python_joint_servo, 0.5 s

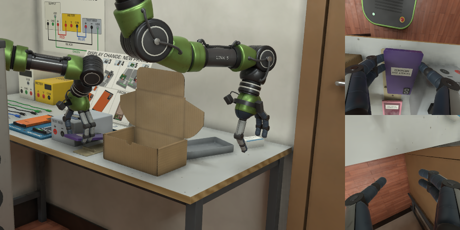R joints 18 17 70 -5 -106 -19, 555 -364 114, 34 3 -94, 94 -1 34, 68, tips 0 -43 145, 12 42 146, -12 42 146. L joints -29 -14 94 -34 -102 -57, 318 158 56, 0 1 -100, -7 100 1, 66, tips 0 41 145, 12 -41 147, -12 -42 147. Torso joints 770. Base. Camera -547 -1088 494, 71 67 -24, 69 -72 3
right.servo_j([0.311, 0.299, 1.221, -0.085, -1.858, -0.329])
right.gripper.move(0.068)
right.move_thumb(0.000, -0.043, 0.145)
right.move_index(0.012, 0.042, 0.146)
right.move_middle(-0.012, 0.042, 0.146)
left.servo_j([-0.513, -0.244, 1.632, -0.591, -1.784, -0.997])
left.gripper.move(0.066)
left.move_thumb(0.000, 0.041, 0.145)
left.move_index(0.012, -0.041, 0.147)
left.move_middle(-0.012, -0.042, 0.147)
torso.move(0.770)
base.move(0.000, 0.000, 0.000)

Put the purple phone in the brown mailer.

right.move_thumb(0.000, -0.044, 0.145)
left.servo_j([-0.608, -0.363, 1.882, -0.620, -1.741, -1.166])
left.gripper.move(0.051)
left.move_thumb(0.000, 0.013, 0.139)
left.move_index(0.012, -0.017, 0.143)
left.move_middle(-0.012, -0.018, 0.143)
